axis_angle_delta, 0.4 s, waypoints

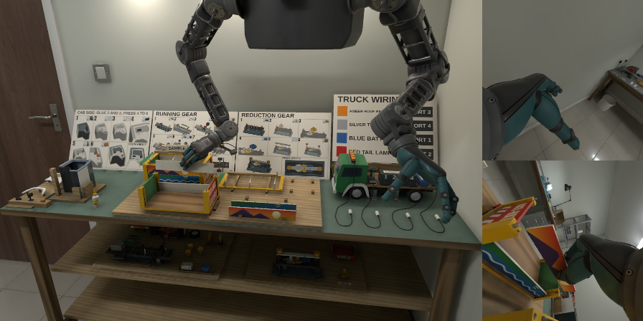R 106 -410 146, 42 -62 -66, 90 24 35, 0, tips 15 38 125, 23 50 126, 6 54 124, -10 43 56. L 323 398 281, 74 -8 -67, -1 -99 12, 96, tips 15 12 123, 21 -106 124, 4 -106 125, -13 -107 122. Base. Camera 1062 425 642, -80 -49 -36, -51 86 -3

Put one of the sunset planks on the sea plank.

right position: 0.0 0.0 -0.4; rotation: -0.43 -0.57 -0.70 0.7; thumb: 0.4 1.5 -0.5; index: -0.1 -0.2 -0.2; middle: 0.0 -0.4 -0.1; ring: 0.0 0.0 0.0
left position: 0.0 0.0 0.0
base: 0.0 0.0 0.0
